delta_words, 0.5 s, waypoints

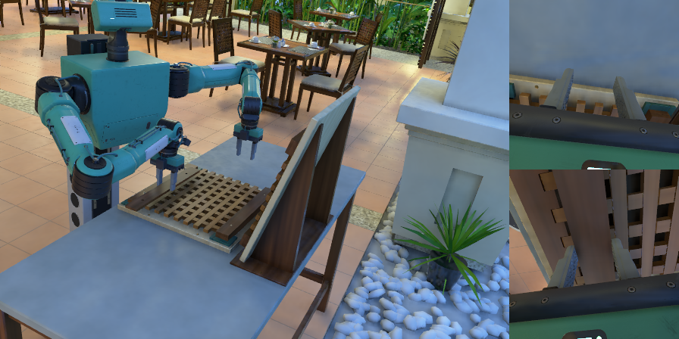R -216 788 1461, 0 100 -1, 90 0 -43, 45. L 59 756 1736, 1 100 -1, 90 -1 -44, 53. Base. Camera 863, 5 43 90, 99 -13 0

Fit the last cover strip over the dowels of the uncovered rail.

R left 13 away 90 tipaway 0 close 11 L away 5 tipaway 0 B500500500
